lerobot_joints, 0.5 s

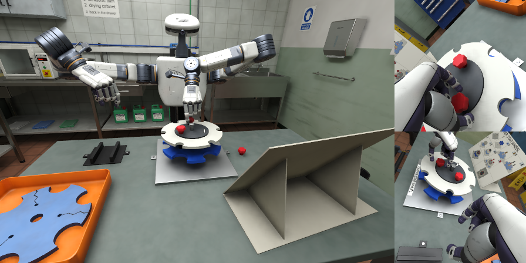R joints 106 65 -87 89 129 -86 -38, 496 -301 227, -16 6 -99, 33 94 0, 26, tips 15 19 124, 15 76 126, 6 43 74, -10 40 66, -22 39 60. L joints 118 22 -104 123 73 -75 97, 453 -8 140, 0 0 -100, -99 14 0, 27, tips 15 -18 124, 15 -75 126, 7 -45 66, -10 -42 59, -22 -41 53. Torso joints 620. Base. Camera 1157 -86 420, -89 15 -44, 15 99 3
{"right_j1.pos": 106.4, "right_j2.pos": 65.3, "right_j3.pos": -86.9, "right_j4.pos": 89.1, "right_j5.pos": 128.8, "right_j6.pos": -86.3, "right_j7.pos": -38.3, "right_grip.pos": 27, "right_thumb_x.pos": 14.9, "right_thumb_y.pos": 18.8, "right_thumb_z.pos": 124.2, "right_index_x.pos": 14.8, "right_index_y.pos": 75.8, "right_index_z.pos": 125.7, "right_middle_x.pos": 6.2, "right_middle_y.pos": 43.2, "right_middle_z.pos": 74.3, "right_ring_x.pos": -10.0, "right_ring_y.pos": 39.9, "right_ring_z.pos": 65.6, "right_little_x.pos": -21.6, "right_little_y.pos": 38.8, "right_little_z.pos": 59.6, "left_j1.pos": 118.2, "left_j2.pos": 21.6, "left_j3.pos": -104.2, "left_j4.pos": 122.5, "left_j5.pos": 72.6, "left_j6.pos": -75.3, "left_j7.pos": 97.1, "left_grip.pos": 28, "left_thumb_x.pos": 15.3, "left_thumb_y.pos": -17.9, "left_thumb_z.pos": 124.1, "left_index_x.pos": 14.9, "left_index_y.pos": -75.2, "left_index_z.pos": 125.9, "left_middle_x.pos": 6.6, "left_middle_y.pos": -44.5, "left_middle_z.pos": 65.9, "left_ring_x.pos": -10.0, "left_ring_y.pos": -41.8, "left_ring_z.pos": 58.6, "left_little_x.pos": -21.7, "left_little_y.pos": -40.7, "left_little_z.pos": 53.2, "t1.pos": 620.3, "forward.pos": 0.0, "left.pos": 0.0, "turn_left.pos": 0.0}

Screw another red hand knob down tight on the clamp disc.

{"right_j1.pos": 106.6, "right_j2.pos": 65.1, "right_j3.pos": -86.8, "right_j4.pos": 89.2, "right_j5.pos": 128.7, "right_j6.pos": -86.4, "right_j7.pos": -37.7, "right_grip.pos": 27, "right_thumb_x.pos": 14.7, "right_thumb_y.pos": 18.5, "right_thumb_z.pos": 125.0, "right_index_x.pos": 14.8, "right_index_y.pos": 75.7, "right_index_z.pos": 125.7, "right_middle_x.pos": 6.2, "right_middle_y.pos": 43.1, "right_middle_z.pos": 74.4, "right_ring_x.pos": -10.0, "right_ring_y.pos": 40.0, "right_ring_z.pos": 65.2, "right_little_x.pos": -21.0, "right_little_y.pos": 38.9, "right_little_z.pos": 59.4, "left_j1.pos": 119.4, "left_j2.pos": 7.9, "left_j3.pos": -105.4, "left_j4.pos": 109.7, "left_j5.pos": 89.3, "left_j6.pos": -98.2, "left_j7.pos": 136.9, "left_grip.pos": 27, "left_thumb_x.pos": 15.4, "left_thumb_y.pos": -18.1, "left_thumb_z.pos": 124.1, "left_index_x.pos": 15.2, "left_index_y.pos": -75.6, "left_index_z.pos": 125.7, "left_middle_x.pos": 6.6, "left_middle_y.pos": -43.8, "left_middle_z.pos": 73.4, "left_ring_x.pos": -9.9, "left_ring_y.pos": -39.7, "left_ring_z.pos": 64.5, "left_little_x.pos": -21.7, "left_little_y.pos": -40.4, "left_little_z.pos": 57.8, "t1.pos": 618.9, "forward.pos": 0.0, "left.pos": 0.1, "turn_left.pos": 0.0}
